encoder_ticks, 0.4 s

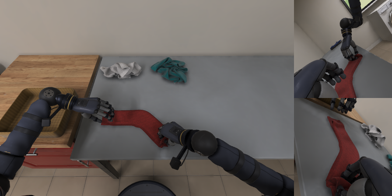R joints 7 42 -47 134 19 -64 21, 349 -80 815, 6 5 -100, 74 67 8, 5, tips 17 42 120, 20 60 123, 4 64 124, -13 64 122, -28 66 110. L joints 14 41 -14 98 106 -85 -76, 418 186 878, -4 -47 -88, 8 88 -47, 49, tips 15 -15 124, 21 -79 125, 4 -79 125, -12 -79 122, -28 -82 109. Torso joints 702. Base. Head 0 52. Camera 125 0 1406, 62 0 -79, 0 -100 0
2125,2522,1512,3569,2267,1323,2287,5,17,42,120,20,60,123,4,64,124,-13,64,122,-28,66,110,2203,2511,1893,3158,3259,1083,1180,49,15,-15,124,21,-79,125,4,-79,125,-12,-79,122,-28,-82,109,702,0,0,2048,2049,2640

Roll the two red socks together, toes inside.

2129,2514,1511,3559,2263,1331,2284,0,18,58,113,21,49,120,4,57,122,-13,59,122,-28,61,110,2204,2510,1892,3157,3259,1083,1180,50,15,-15,124,21,-80,125,4,-79,125,-12,-80,122,-28,-82,109,702,0,0,2048,2048,2639
